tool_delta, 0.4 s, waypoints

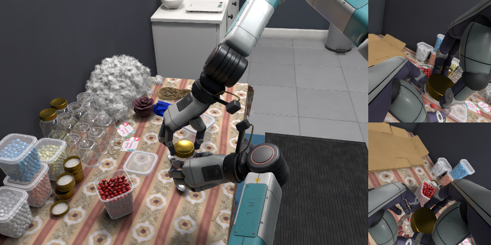R -30 522 572, 1 100 2, -98 1 -21, 43, tips 18 16 122, 24 74 123, 6 74 123, -8 29 64, -17 31 56. L -29 561 566, -39 50 77, 90 2 44, 43, tips 15 -15 123, 20 -72 123, 4 -74 123, -13 -73 119, -28 -68 108. Camera 730, -3 62 79, 100 5 0

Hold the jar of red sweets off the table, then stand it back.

R498500502501500583485t503548478i498473493m499474489r500500500l501500501 L501501499519500490485t504452478i500531491m500517495r500507498l500500500
